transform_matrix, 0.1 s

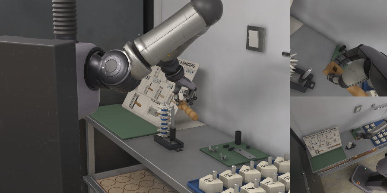R 436 -197 177, 11 21 -97, 68 -73 -8, 18, tips 12 23 104, 19 54 105, 4 54 106, -9 36 47. Base. Camera -939 -747 593, 86 44 -26, 45 -89 0
matrix: 0.728 0.677 0.112 0.436 0.649 -0.732 0.206 -0.197 0.221 -0.077 -0.972 0.177; gripper: 0.018; thumb: 0.012 0.023 0.104; index: 0.019 0.054 0.105; middle: 0.004 0.054 0.106; ring: -0.009 0.036 0.047
base: 0.000 0.000 0.000

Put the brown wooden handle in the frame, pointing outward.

matrix: 0.539 0.840 0.060 0.436 0.813 -0.538 0.222 -0.180 0.219 -0.071 -0.973 0.188; gripper: 0.004; thumb: 0.015 0.050 0.093; index: 0.017 0.039 0.100; middle: 0.004 0.039 0.099
